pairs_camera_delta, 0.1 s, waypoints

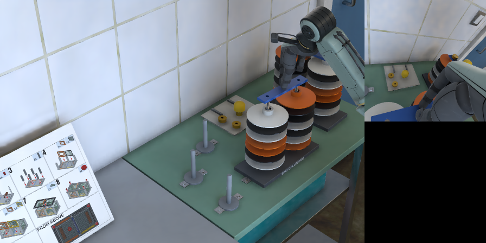R 291 -114 1718, -14 85 51, 3 -51 86, 0, tips 20 45 148, 22 66 150, 8 54 76, -13 51 68. Base. Camera 1213, -3 -81 -59

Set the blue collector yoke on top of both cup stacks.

position x=+0 y=+2 z=+1 rotation rx=-0.3 ry=-1.7 rz=-0.9 grip=+1 thumb thumb_x=+3 thumb_y=+12 thumb_z=-4 index index_x=+2 index_y=-11 index_z=-5 middle middle_x=+0 middle_y=+0 middle_z=+0 ring ring_x=+0 ring_y=-1 ring_z=+0 | base forward=+0 left=+0 turn_left=+0.0
